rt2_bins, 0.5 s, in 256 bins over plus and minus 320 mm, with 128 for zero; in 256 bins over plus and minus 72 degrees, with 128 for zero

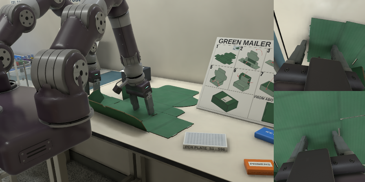R 498 -43 17, 23 -1 -97, -5 -100 0, 70. L 485 258 23, -1 4 -100, -7 -100 -3, 70. Base. Camera -295 -754 448, 69 65 -32, 67 -74 -6

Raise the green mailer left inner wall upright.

0 128 128 128 128 128 128 65 128 124 128 119 128 128 66 128 128 128
